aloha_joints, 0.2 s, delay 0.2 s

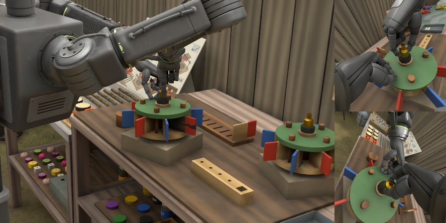R joints 121 34 -127 120 77 -32 43, 458 -37 188, 0 -2 -100, 63 78 -1, 8, tips 12 26 104, 13 56 105, 6 38 53, -8 35 47, -18 35 43. L joints 97 42 -111 108 97 -29 27, 476 22 154, -27 -32 -91, -74 67 -1, 0, tips 17 -32 103, 14 -45 103, 6 -37 60, -8 -34 54, -18 -33 48. Torso joints 713. Base. Camera -557 -1137 705, 64 68 -36, 74 -68 3
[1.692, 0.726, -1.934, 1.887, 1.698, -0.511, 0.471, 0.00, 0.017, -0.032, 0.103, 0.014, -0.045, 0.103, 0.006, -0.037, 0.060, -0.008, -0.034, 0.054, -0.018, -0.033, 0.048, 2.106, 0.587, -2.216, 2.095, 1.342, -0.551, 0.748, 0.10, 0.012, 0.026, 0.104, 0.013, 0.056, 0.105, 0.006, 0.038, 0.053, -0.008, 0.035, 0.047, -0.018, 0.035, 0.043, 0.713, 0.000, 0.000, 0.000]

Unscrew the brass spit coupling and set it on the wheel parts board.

[1.682, 0.720, -1.944, 1.882, 1.688, -0.505, 0.474, 0.08, 0.013, -0.026, 0.105, 0.013, -0.053, 0.105, 0.006, -0.037, 0.060, -0.008, -0.034, 0.054, -0.017, -0.033, 0.048, 1.817, 0.673, -1.900, 1.865, 2.018, -0.768, -0.531, 0.00, 0.014, 0.038, 0.100, 0.015, 0.043, 0.101, 0.006, 0.038, 0.053, -0.008, 0.035, 0.048, -0.018, 0.035, 0.043, 0.712, 0.000, 0.000, -0.001]
